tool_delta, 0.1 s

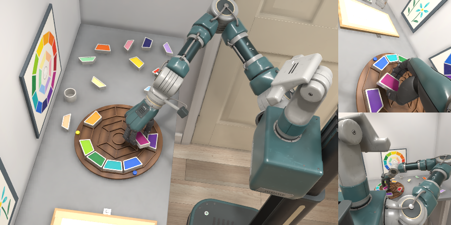R 29 1110 713, 0 100 -1, -79 -1 -62, 30, tips 15 24 124, 23 69 125, 6 69 125, -10 43 56, -22 42 51. Base. Camera 1181, 9 80 59, 99 -11 0

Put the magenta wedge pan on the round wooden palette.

R469446504501500519485t501516496i499492498m500492498r500499500l501500500 B500500500
